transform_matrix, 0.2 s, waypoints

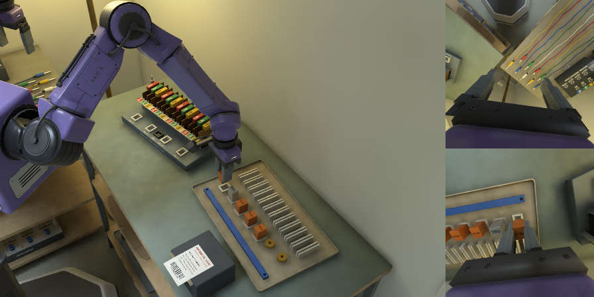R 383 -504 64, 0 0 -100, 60 80 0, 21. L 443 216 266, 0 0 -100, 0 100 0, 94. Base. Camera -435 -858 1018, 66 29 -69, 40 -91 0
right matrix: -0.796 0.605 0.000 0.383 0.605 0.796 0.003 -0.504 0.002 0.002 -1.000 0.064; gripper: 0.021
left matrix: -1.000 -0.001 0.000 0.443 -0.001 1.000 0.001 0.216 0.000 0.001 -1.000 0.266; gripper: 0.094
base: 0.000 0.000 0.000

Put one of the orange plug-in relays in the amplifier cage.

right matrix: -0.804 0.595 0.000 0.397 0.595 0.804 0.003 -0.468 0.002 0.002 -1.000 0.110; gripper: 0.009
left matrix: -1.000 -0.001 0.000 0.443 -0.001 1.000 0.000 0.217 0.000 0.000 -1.000 0.266
